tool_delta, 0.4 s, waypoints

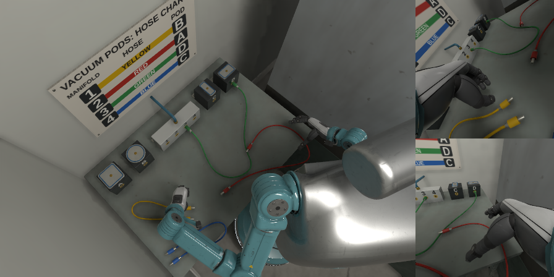R 373 1050 414, -62 77 -12, -18 1 98, 96, tips 15 -12 123, 21 106 124, 4 106 125. L -84 1100 151, 9 100 0, 3 0 -100, 26, tips 15 -26 124, 24 -67 125, 6 -67 125. Base. Camera 1181, 0 94 35, 100 -1 0

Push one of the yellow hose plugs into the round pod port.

R500500500500501501500 L498524502501489496501t500500500m500500500 B500500500
